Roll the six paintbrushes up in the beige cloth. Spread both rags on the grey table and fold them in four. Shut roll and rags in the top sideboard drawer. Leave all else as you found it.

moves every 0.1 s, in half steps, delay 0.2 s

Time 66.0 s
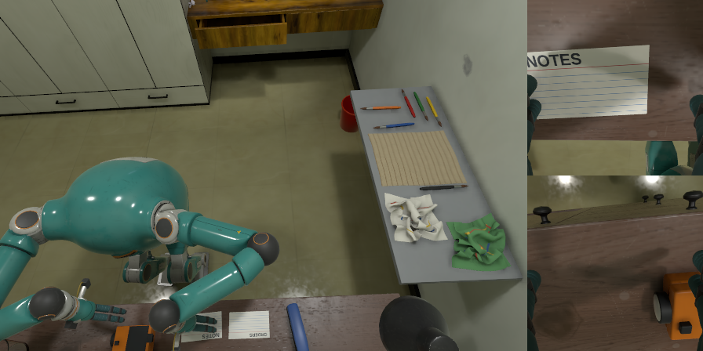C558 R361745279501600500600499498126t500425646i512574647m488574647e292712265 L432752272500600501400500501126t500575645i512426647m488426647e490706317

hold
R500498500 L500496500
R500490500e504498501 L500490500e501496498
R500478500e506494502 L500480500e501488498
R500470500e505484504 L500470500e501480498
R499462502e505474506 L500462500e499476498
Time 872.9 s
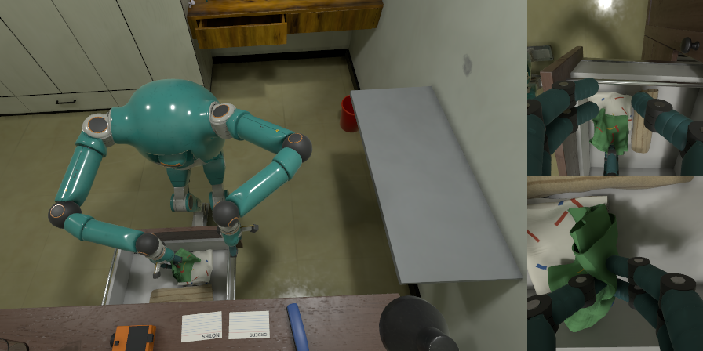C558 R396788330502600501400502496000t500487644i512500645m488501645e325719353 L466742333500600500502500400028t500523645i512478646m488478647e518684388

R484510500500502496500
R484510500500500496500
R484510498
R484510500502500496500
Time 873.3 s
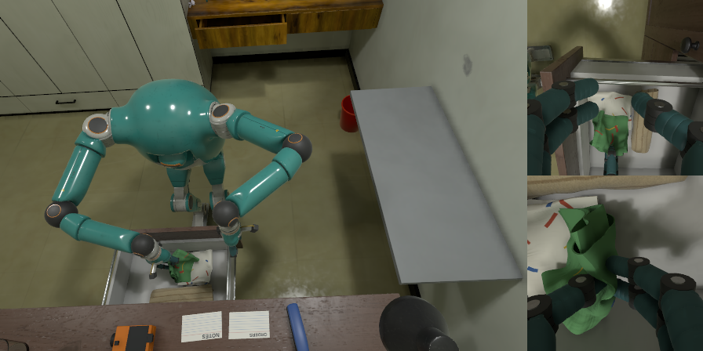C558 R393790330505600500400505497000t500487644i512500645m488501645e320720355 L466742333500600500502500400028t500523645i512478646m488478647e518684388

R484510500502500496500
R484510500500500496500
R486510499500500496500
R484510500
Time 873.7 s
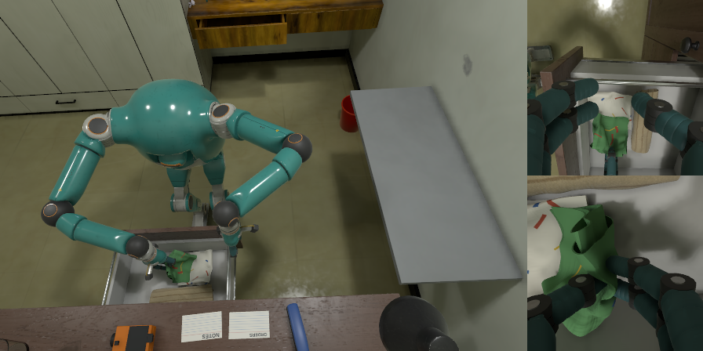C558 R389793330508600501400508497000t500487644i512500645m488501645e316721356 L466742333500600500502500400028t500523645i512478646m488478647e518684388

R484512500500500496500
R486512499500500496500
R486510499500500496500
R486512499500500496500
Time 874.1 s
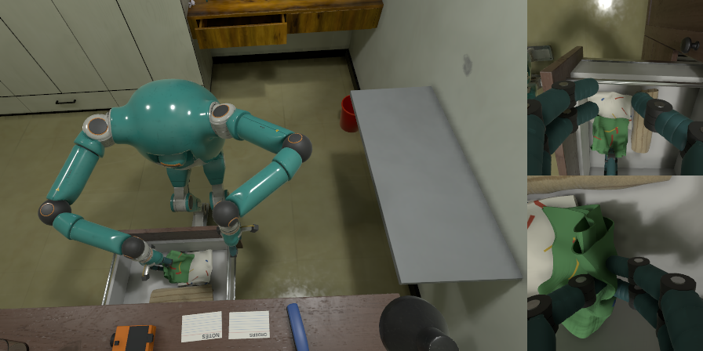C558 R386795330510599500401510496000t500487644i512500645m488501645e312723358 L466742333500600500502500400028t500523645i512478646m488478647e518684388

R486512499502500496500
R486510499502500496500
R484512500500500496500
R486512499500500496500e485498508
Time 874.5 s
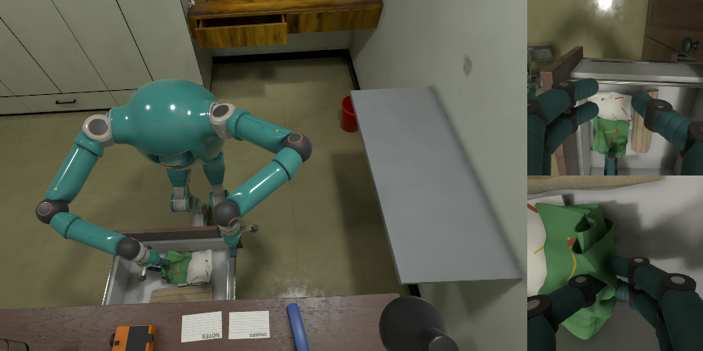C558 R383798330513599501401513496000t500487644i512500645m488501645e308724359 L466742333500600500502500400028t500523645i512478646m488478647e518684388

R486510499500500496500
R486510499500500496500
R486512501502500496500
R486510499502500496500
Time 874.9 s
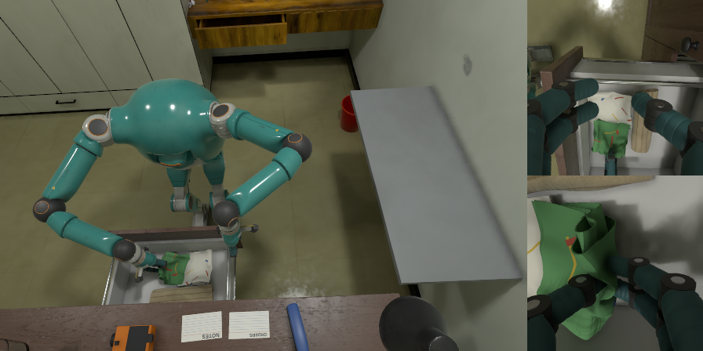C558 R379800329516599500401516496000t500487644i512500645m488501645e305724361 L466742333500600500502500400028t500523645i512478646m488478647e518684388

R486510499500500496500
R486510499500500496500
R486510499499500494500
R486508499
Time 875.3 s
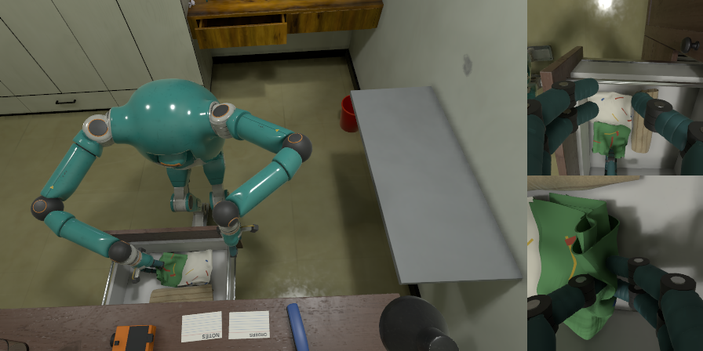C558 R376802330519598501402519496000t500487644i512500645m488501645e301725363 L466742333500600500502500400028t500523645i512478646m488478647e518684388

R486510501500502496500
R488510501502500496500
R488508499502500496500
R486506497500500496500
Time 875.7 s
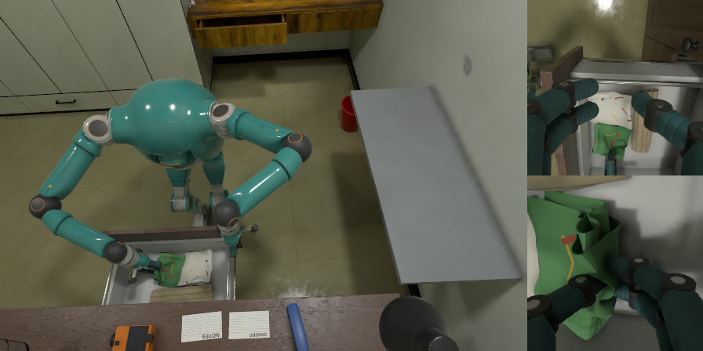C558 R373804330523597500403523497000t500487644i512500645m488501645e298726365 L466742333500600500502500400028t500523645i512478646m488478647e518684388

R486508499500500496500
R488508501499500494500
R488506499
R488506499500500496500
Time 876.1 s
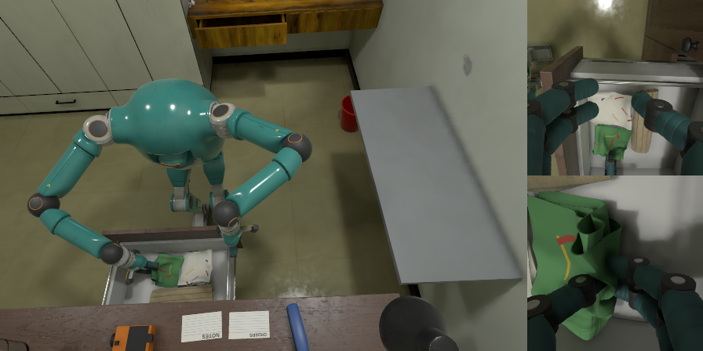C558 R371806329526597501403526496000t500487644i512500645m488501645e296727367 L466742333500600500502500400028t500523645i512478646m488478647e518684388

R488506501502500496500
R488508501502500496500
R490506499500500496500
hold
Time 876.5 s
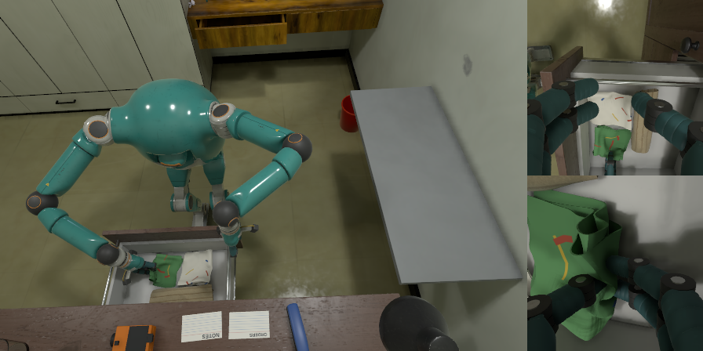C558 R368808330529596501404529496000t500487644i512500645m488501645e293727369 L466742333500600500502500400028t500523645i512478646m488478647e518684388

hold
R498500500
hold
hold
